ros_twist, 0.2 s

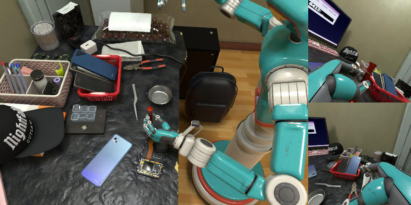R 423 -94 224, -5 79 -61, 99 10 5, 63, tips 10 -8 81, 14 69 82, 3 70 83, -8 70 80, -19 69 68. L 393 240 95, 68 -74 4, -72 -67 -19, 6, tips 12 -25 81, 13 -42 84, 2 -40 83, -9 -39 81, -14 -26 40. Camera 300 585 632, 15 -59 -80, -96 -27 2

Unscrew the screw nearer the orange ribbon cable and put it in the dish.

right_twist: {linear: {x: 0.000, y: 0.000, z: 0.000}, angular: {x: 0.00, y: 0.00, z: 0.00}}
right_gripper: {position: 0.063}
right_thumb: {thumb_x: 0.000, thumb_y: 0.000, thumb_z: 0.000}
right_index: {index_x: 0.000, index_y: 0.000, index_z: 0.000}
right_middle: {middle_x: 0.000, middle_y: 0.000, middle_z: 0.000}
right_ring: {ring_x: 0.000, ring_y: 0.000, ring_z: 0.000}
right_little: {little_x: 0.000, little_y: 0.000, little_z: 0.000}
left_twist: {linear: {x: 0.003, y: 0.000, z: -0.007}, angular: {x: 0.02, y: -0.01, z: 0.34}}
left_gripper: {position: 0.000}
left_thumb: {thumb_x: 0.000, thumb_y: 0.000, thumb_z: 0.000}
left_index: {index_x: 0.000, index_y: 0.000, index_z: 0.000}
left_middle: {middle_x: 0.000, middle_y: 0.000, middle_z: 0.000}
left_ring: {ring_x: 0.000, ring_y: 0.000, ring_z: 0.000}
left_little: {little_x: 0.000, little_y: 0.000, little_z: 0.000}
